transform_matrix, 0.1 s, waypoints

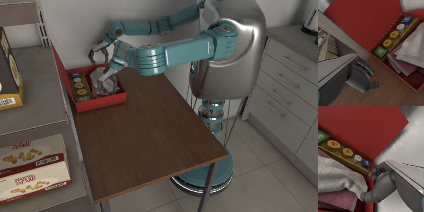R 665 -92 106, 2 0 -100, 98 18 2, 52, tips 15 13 124, 21 81 126, 4 80 126. L 524 203 132, -16 -6 -99, -92 -35 17, 22, tips 15 -28 125, 21 -66 126, 4 -66 126. Base. Camera 222 1132 827, 6 -77 -63, -99 -11 4
right matrix: -0.182 0.983 0.017 0.665 0.983 0.182 0.000 -0.092 -0.003 0.017 -1.000 0.106; gripper: 0.052; thumb: 0.015 0.013 0.124; index: 0.021 0.081 0.126; middle: 0.004 0.080 0.126
left matrix: 0.353 -0.922 -0.160 0.524 -0.936 -0.347 -0.065 0.203 0.004 0.172 -0.985 0.132; gripper: 0.022; thumb: 0.015 -0.028 0.125; index: 0.021 -0.066 0.126; middle: 0.004 -0.066 0.126
base: 0.000 0.000 0.000

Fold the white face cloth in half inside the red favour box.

right matrix: -0.181 0.983 0.011 0.665 0.983 0.181 -0.002 -0.092 -0.004 0.010 -1.000 0.111; index: 0.021 0.081 0.125; middle: 0.004 0.081 0.125
left matrix: 0.349 -0.924 -0.153 0.524 -0.937 -0.344 -0.059 0.202 0.002 0.164 -0.986 0.132; gripper: 0.023; thumb: 0.015 -0.028 0.124
